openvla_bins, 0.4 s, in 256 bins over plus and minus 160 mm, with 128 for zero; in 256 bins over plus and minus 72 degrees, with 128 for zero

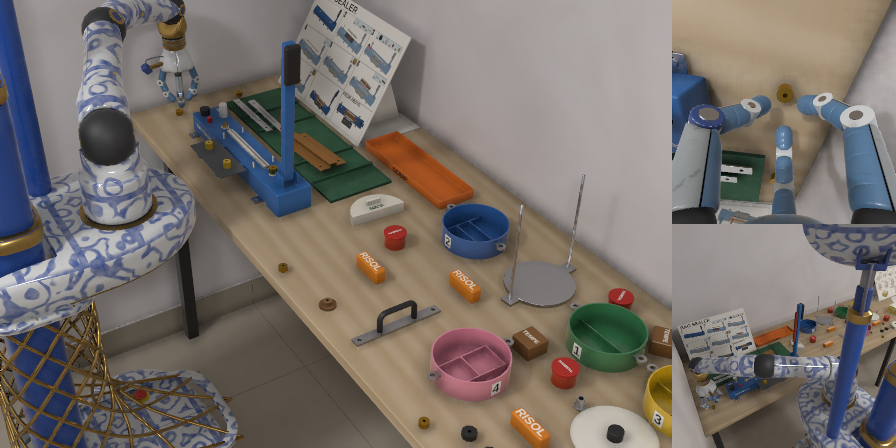R -410 -332 2543, 1 82 58, -19 -56 80, 30, tips 0 -23 146, 20 11 146, -20 12 146. Base. Camera 1245, 0 -82 -58

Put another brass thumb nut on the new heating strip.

127 130 128 128 128 128 53 128 129 128 128 128 128 128 127 128 128 128 128
